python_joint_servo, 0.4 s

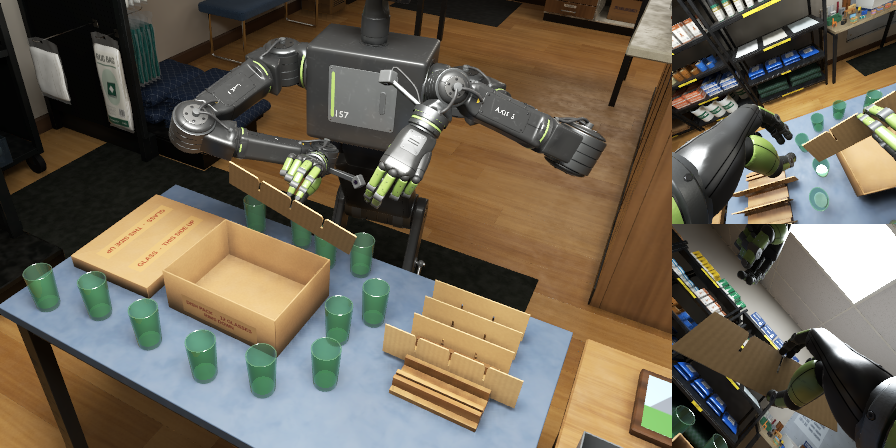R joints 84 19 -116 133 -35 -118 82, 463 -29 312, 93 -11 -34, 36 27 89, 61, tips 15 9 124, 24 83 125, 7 86 126, -10 42 58, -22 41 53. L joints 91 54 -62 121 77 -82 68, 477 141 382, 2 -31 -95, -100 7 -4, 20, tips 15 -29 124, 24 -64 125, 7 -64 125, -10 -40 66, -22 -39 59. Torso joints 464. Base. Camera 1361 344 981, -77 -24 -60, -33 95 3
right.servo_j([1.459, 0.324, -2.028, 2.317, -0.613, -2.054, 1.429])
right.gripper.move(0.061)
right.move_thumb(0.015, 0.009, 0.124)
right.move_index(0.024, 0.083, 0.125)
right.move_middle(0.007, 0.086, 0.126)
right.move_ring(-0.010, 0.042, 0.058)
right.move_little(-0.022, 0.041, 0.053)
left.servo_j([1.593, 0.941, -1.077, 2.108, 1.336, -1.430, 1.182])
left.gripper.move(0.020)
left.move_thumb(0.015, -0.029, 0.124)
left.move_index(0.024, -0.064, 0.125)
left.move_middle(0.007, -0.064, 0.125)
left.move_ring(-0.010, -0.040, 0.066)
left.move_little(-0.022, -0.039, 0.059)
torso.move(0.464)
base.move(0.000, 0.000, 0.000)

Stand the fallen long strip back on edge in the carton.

right.servo_j([1.373, 0.305, -2.080, 2.203, -0.951, -1.976, 1.314])
right.gripper.move(0.047)
right.move_thumb(0.015, 0.013, 0.124)
right.move_middle(0.007, 0.082, 0.125)
right.move_ring(-0.011, 0.042, 0.058)
right.move_little(-0.021, 0.041, 0.053)
left.servo_j([1.664, 0.846, -1.056, 2.075, 1.382, -1.491, 1.274])
left.move_thumb(0.015, -0.030, 0.124)
left.move_middle(0.007, -0.065, 0.125)
left.move_little(-0.021, -0.039, 0.059)
